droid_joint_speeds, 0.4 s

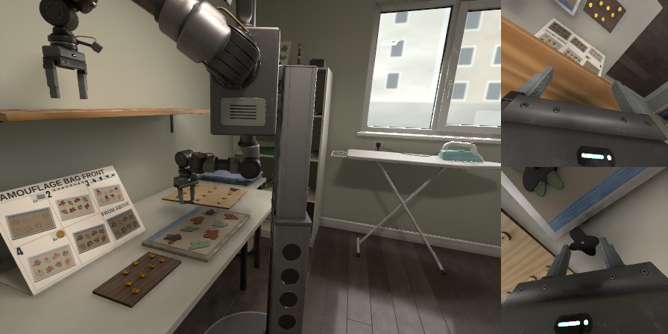R joints -11 6 0 111 25 -101 16, 334 -325 65, 0 -1 -100, 64 77 -1, 55. L joints 125 8 -113 84 -78 36 163, 550 99 540, 0 0 -100, 0 100 0, 110. Torso joints 879. Base. Camera 14 881 524, 1 -97 -23, -100 -2 2

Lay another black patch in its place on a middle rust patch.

[-0.11, 0.24, -0.89, 0.20, 0.05, 0.06, 1.38, 0.59, 0.00, 0.00, 0.00, 0.00, 0.00, 0.00, 0.00, 0.00, 0.000, 0.000, 0.000, 0.000]
